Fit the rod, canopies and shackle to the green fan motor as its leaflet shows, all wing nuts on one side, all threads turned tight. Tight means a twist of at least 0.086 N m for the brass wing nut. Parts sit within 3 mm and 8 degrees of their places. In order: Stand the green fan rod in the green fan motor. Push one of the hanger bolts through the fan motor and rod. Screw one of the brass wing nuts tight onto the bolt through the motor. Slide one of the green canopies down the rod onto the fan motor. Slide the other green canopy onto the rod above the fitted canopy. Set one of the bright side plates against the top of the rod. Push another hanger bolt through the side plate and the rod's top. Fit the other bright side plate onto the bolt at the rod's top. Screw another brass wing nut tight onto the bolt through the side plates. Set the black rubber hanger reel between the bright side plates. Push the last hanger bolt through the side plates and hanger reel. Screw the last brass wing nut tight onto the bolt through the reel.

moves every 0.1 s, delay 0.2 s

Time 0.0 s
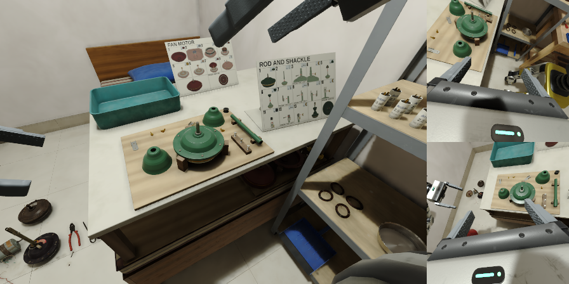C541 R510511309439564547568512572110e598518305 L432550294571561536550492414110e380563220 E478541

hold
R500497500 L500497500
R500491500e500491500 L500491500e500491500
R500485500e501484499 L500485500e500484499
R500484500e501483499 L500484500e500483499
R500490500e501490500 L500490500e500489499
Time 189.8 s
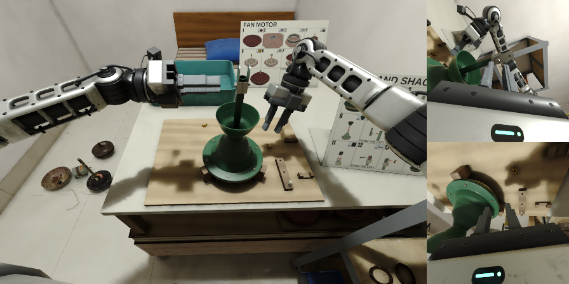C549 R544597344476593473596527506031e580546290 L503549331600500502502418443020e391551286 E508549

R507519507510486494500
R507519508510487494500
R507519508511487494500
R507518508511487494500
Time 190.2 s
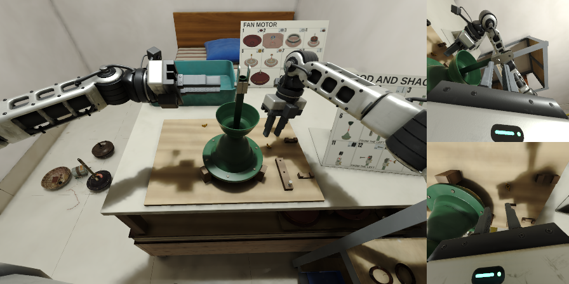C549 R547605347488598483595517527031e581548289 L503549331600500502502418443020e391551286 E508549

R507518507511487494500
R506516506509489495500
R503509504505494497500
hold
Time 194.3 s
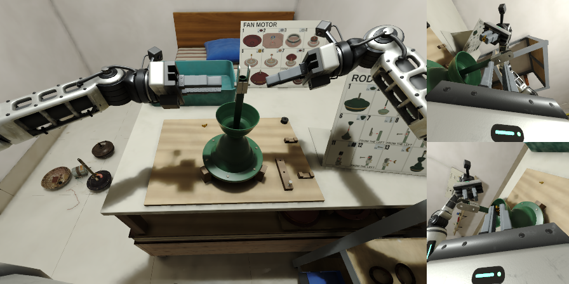C549 R531554344406535504528566570010e599557275 L504549331600499502501419442020e392551286 E508549

R486494475504495518500
R483496479503496514500
R481499488502498508500
R484500495501499503500
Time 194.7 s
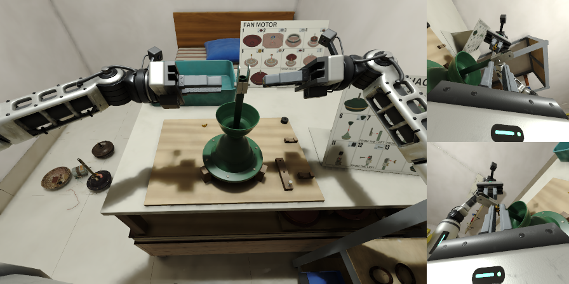C549 R526550334400508499505566575010e598567268 L504549331600499502501419442020e392551286 E508549

hold
R498500500500500500500
hold
R500500500
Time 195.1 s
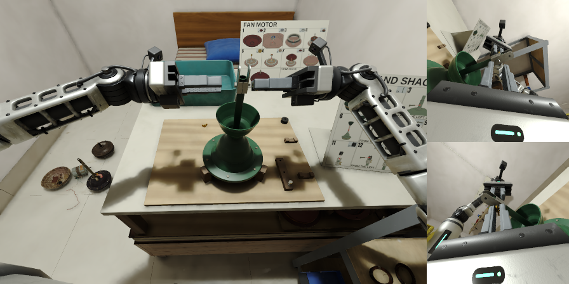C549 R520549331400500497498564577010e596571267 L504549331600499502501419442020e392551286 E508549

L505500500503500500500
L514500501507500500500
L519500501509500500500
L517500501509500499500
L511500500506500499500
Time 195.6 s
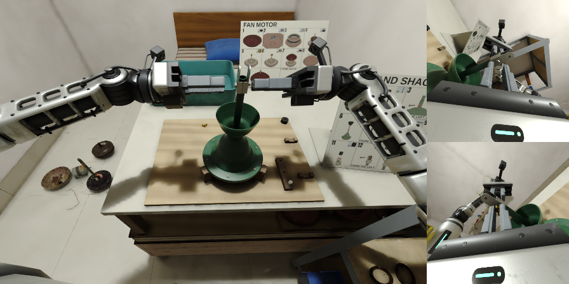C549 R520549331400500497498564577010e596571267 L507549331600499502501422438020e394552287 E508549

L505500500
hold
hold
L500500500500500500480
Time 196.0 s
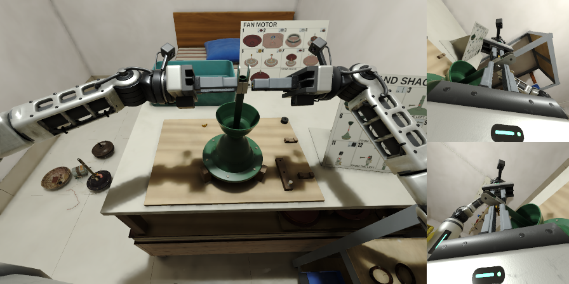C549 R520549331400500497498564577010e596571267 L512549331600498502500428431020e397554290 E508549

hold
hold
hold
hold
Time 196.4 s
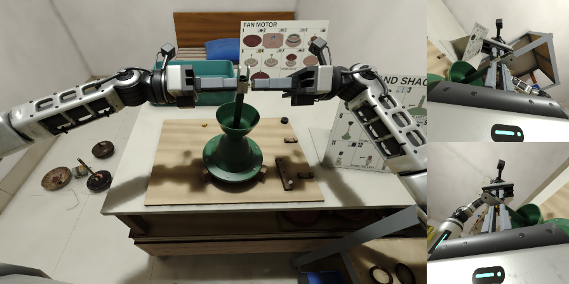C549 R520549331400500497498564577010e596571267 L512549331600498502500428431009e397554290 E508549

L500500500500500501500
L501500500
hold
hold
hold
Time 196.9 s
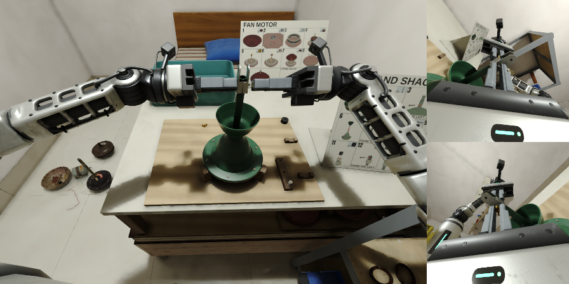C549 R520549331400500497498564577010e596571267 L512549331600499502501428431009e397554290 E508549

hold
R499499501500500499500
hold
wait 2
R499500500
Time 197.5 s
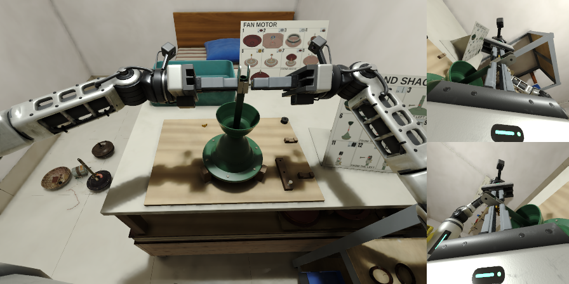C549 R520549331400501497499564577010e596571267 L512549331600499502501428431009e397554290 E508549

R498500500
R497500500
R497500500
R497500500
R497500499
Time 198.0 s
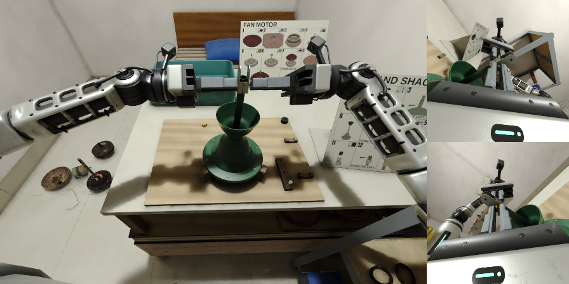C549 R519549331400501497499564577010e596571268 L512549331600499502501428431009e397554290 E508549

hold
R499500500
hold
hold
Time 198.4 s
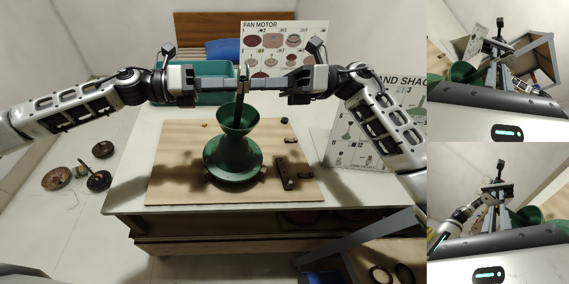C549 R518549331400501497499564577010e595571268 L512549331600499502501428431009e397554290 E508549

R500500500477501499500 L501499500515500500500
R500500500454501498500 L501499500530500501500
R500500500445501498500 L501500500537500501500
R499500500445501498500 L500500500537500500500
R499501500444501498500 L500500500536500500500
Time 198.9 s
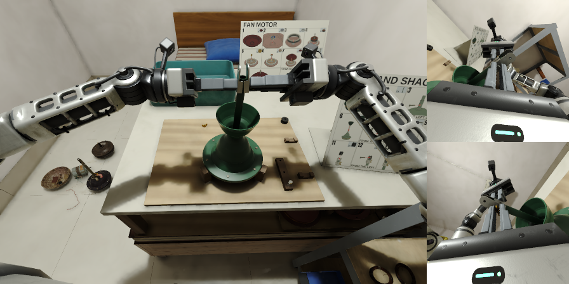C549 R518549331400501498500590543010e598568268 L512549331600500502502450413009e398557289 E508549

R500500500444501498500 L501500500536499501500e503508498
R500500500444501498500 L501500499537499501500
R500500500444501498500 L501500499537500500500
R500500500444501498500 L500500500536500500500
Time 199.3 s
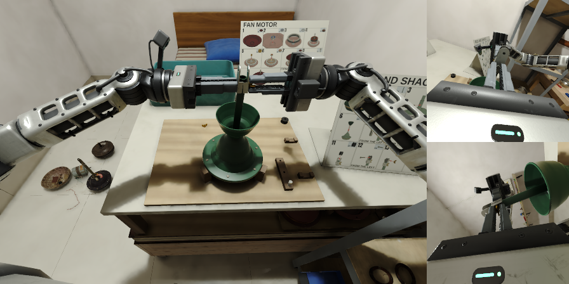C549 R518549331400501498502593462010e603562268 L512549331600500502502502400009e399561288 E508549

R500501501444501498500 L501500500536500501500
R500501500444501499500 L500500500536500501500
R500501500444501498500 L500500500537500501500
R500500500444501498500 L501500500537500501500e505508498
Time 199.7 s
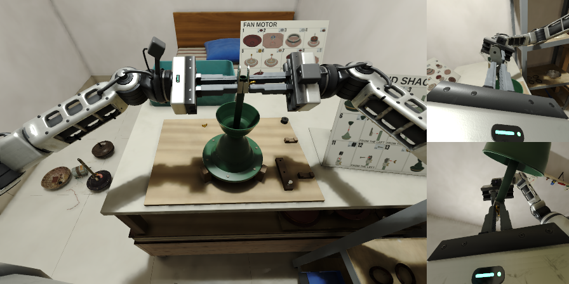C549 R518549331400501498503535406010e606556269 L512549331600500502502554416009e402566287 E508549

R500500501444501498500 L500500500536500501500
R500500500445501498500 L500500500536500501500
R500500500448501498500 L500500500534500500500
R500500500467501499500 L500500500522500500500
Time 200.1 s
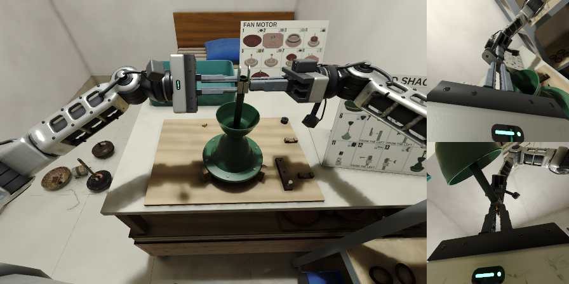C549 R518549331400501498501463407010e608551269 L512549331600500502501587450009e404569286 E508549

R500500501488500500500
hold
hold
R503500500517500500518 L501500500476500499500
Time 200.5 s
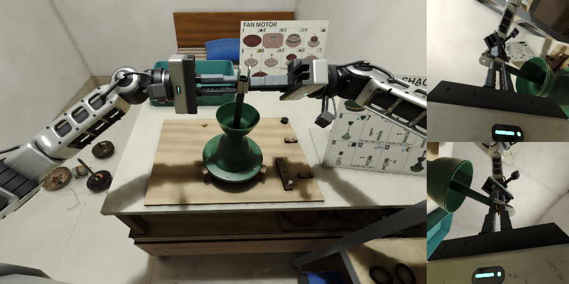C549 R518549331400502497500423436010e609547270 L512549331600499502501598481009e406572285 E508549

R506500500533500501500 L501500500452500499500
R505500500539500501500 L500500500443501499500e488482505
R501501500540499501500 L499500500442501499500
R499500500540499501500 L499500500442500499500
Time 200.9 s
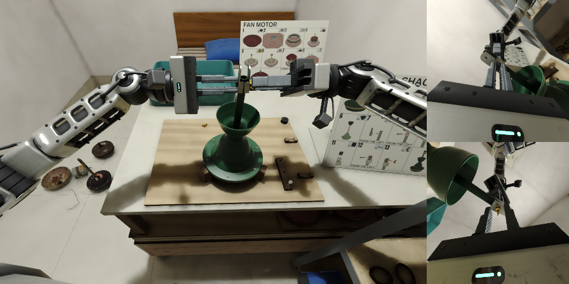C549 R519549331400502498501441420028e609549269 L512549331600499502502586449009e404569286 E508549

R500500500539499501500 L500500500442500499500
R500500499539499501500 L500500500442500498500
R500500500540500502500 L500500500442500498500
R500500500540500502500 L500500500443501499500
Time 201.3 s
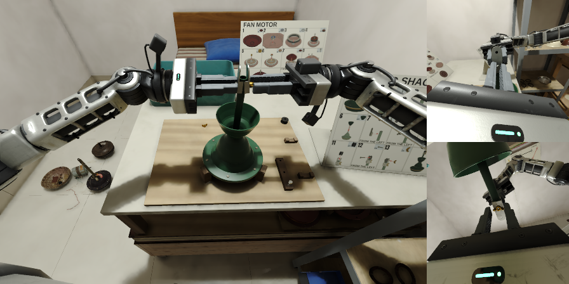C549 R520549331400502498502495400028e607553268 L512549331600499502502517402009e400562288 E508549

R500500500540499501500 L500499500443501499500e494480506
R500500500539499501500 L500500500442500499500
R500500500539500501500 L500500500442500499500
R500500500540500501500 L500500500442501499500
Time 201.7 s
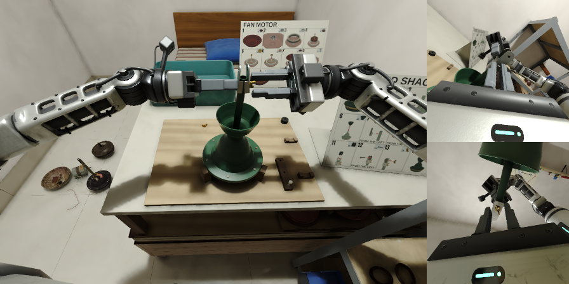C549 R520549331400501498503552415028e605558268 L512549331600499502501437422009e397555290 E508549

R500500500540499501500 L500500500443501499500
R500500500539499501500 L500500500443500499500
R500500500539499501500 L500500500442500499500
R500499500540499501500 L500500500442500499500
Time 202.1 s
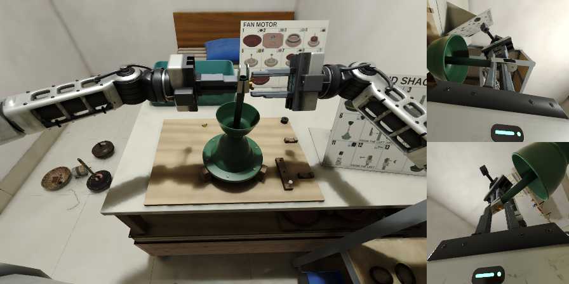C549 R520549331400502498502594465028e602563268 L512549331600499502499400508009e396546292 E508549

R500500500540500501500 L500500500443500498500
R499500500540500502500 L500500500443501498500
R500500500539499501500 L500500500442501499500e501479505
R500500500539499501500 L500500500442501499500
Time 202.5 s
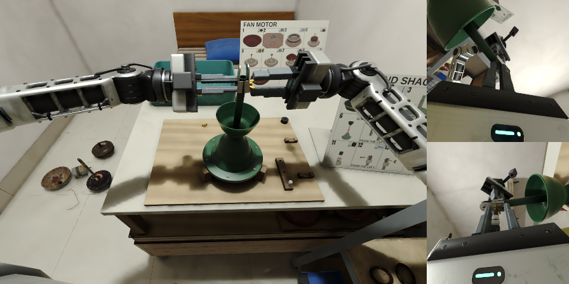C549 R520549331400502498502599516028e600566267 L512549331600499503498433574009e395542293 E508549

R500500500540499501500 L501500499443501499500
R500500500540499501500 L501500499443501499500
R499500500539500501500 L500500500442500499500
R497501500539500502500 L500500500442500499500
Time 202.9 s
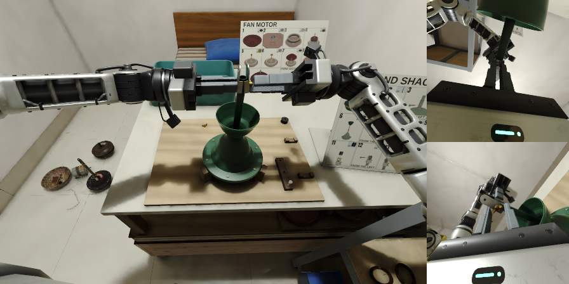C549 R520549331400502498500573568028e597570267 L512549331600499502498512599009e396534295 E508549

R495500500537499501500 L500500500446501498500
R496500500524499500500 L500500500466500499500
L500500500488500500500
hold
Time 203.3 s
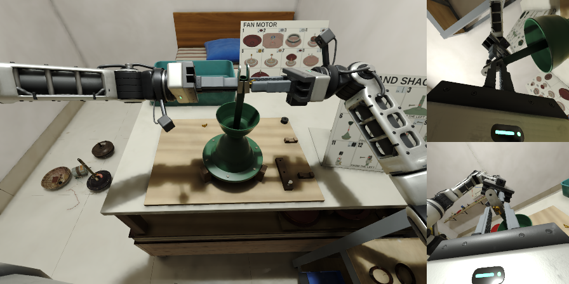C549 R519549331400502498498525597028e593573268 L512549331600499502499582557009e397528296 E508549

hold
R500500500500500500472
hold
hold
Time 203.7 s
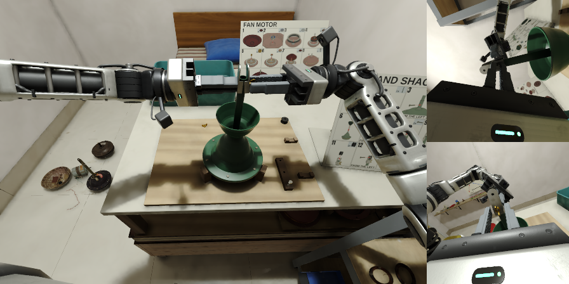C549 R518549331400502498498517598028e592573268 L512549331600500502499588548009e397527296 E508549

hold
R500500500496500500500 L500500500504500500500
R500500500483501500500 L500500500524500500500
R500500500468501500500 L500500500545500501500
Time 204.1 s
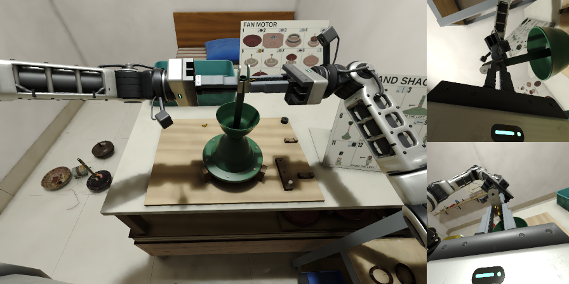C549 R518549331400502498498517599020e592573268 L512549331600500502499587549009e397527296 E508549

R500500499461500499500e505496500 L500500501555499501500
R500499499459500499500 L500500501558499501500
R499500498458500499500 L500500501558499501500
R499502497458499499500 L500500502558498501500
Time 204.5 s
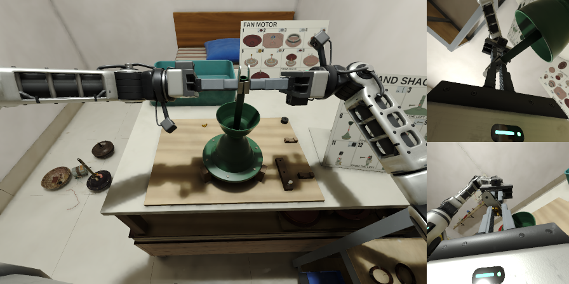C549 R519548332400502499500557582019e595571268 L512549331600499501499540592009e396533295 E508549

R499504498459499499500 L500500501558498501500e499513497
R499503499459499498500 L500500502558498501500
R499502498459500498500 L500500502558499502500
R499502498459500498500 L500500502558499502500
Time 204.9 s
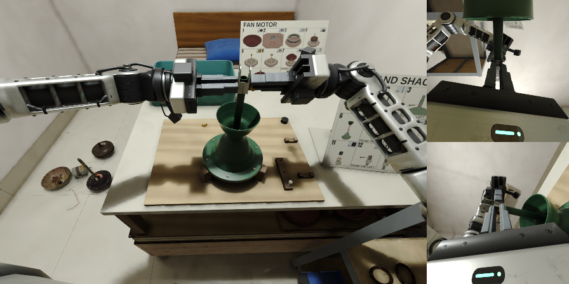C549 R519548332400501499500591542010e597569268 L512549331600499501498466594009e396538294 E508549

R499501498460499499500 L500500501558499501500
R499500498460499499500 L500500501558499500500
R499500499460500499500 L500500501558499501500
R499499499460500499500 L500500501557499501500
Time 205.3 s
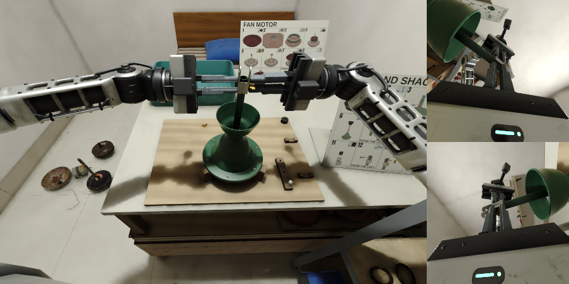C549 R518549332400501498501599484010e600565268 L512549331600500501499407536009e396544293 E508549

R500499498460500499500 L500500500557499501500
R500498499460500499500 L500500500558499501500
R500498499460500499500 L500500500558499502500
R500498499461500499500 L500500500558499502500e505513497
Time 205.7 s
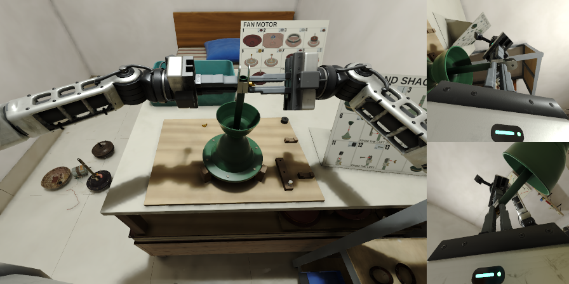C549 R518549331400502499502567426010e604560268 L512549331600499502500417444009e397554290 E508549

R500498500461500499500 L501500500558500501500
R500497500461500500500 L501500500558500501500
R500497500460501500500 L501500499557500501500
R500497500460501499500 L500500499558499502500
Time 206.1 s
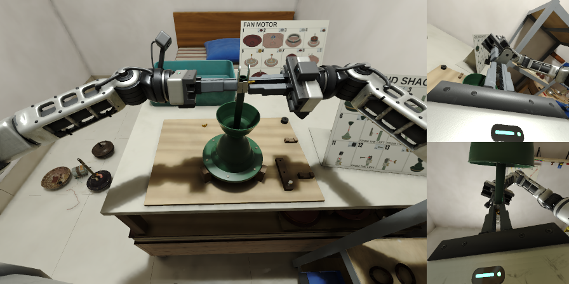C549 R518550331400502498503522402010e606557269 L512549331600499502502479402009e399559289 E508549

R500497500461501499500 L501500498558500502500e507514496
R500497500461501500500 L501500498558500501500
R500498500460501500500 L501500498558501501500
R500498501463501500500 L501500498554501502500
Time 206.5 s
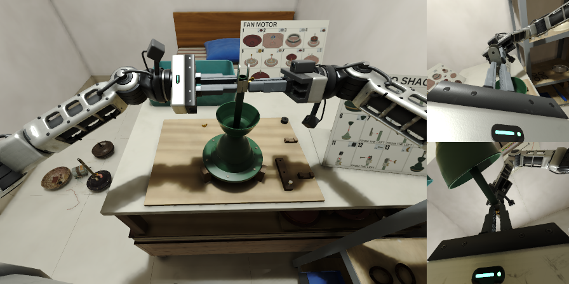C549 R518549331400503497501464407010e607552269 L512549332600500503503560420009e402566287 E508549

R500498501477501500500 L501500498534501501500
R500499501492501500500 L501500498512501500500
hold
hold
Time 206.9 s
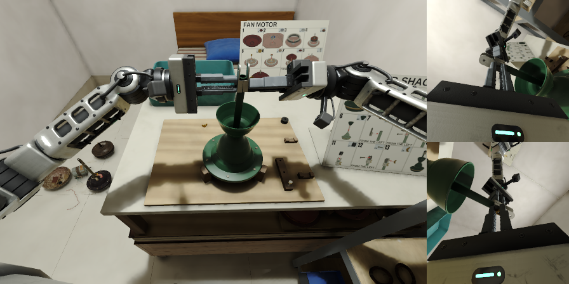C549 R518549331400502497500424435010e608548270 L512549332600499503501598479009e406572285 E508549

R503499501517500501518 L501500497476501500500e493490503
R506499501533500501500 L501500497452501499500
R505498501540500502500 L500500498441501499500
R504498501542500502500 L499500499440501499500
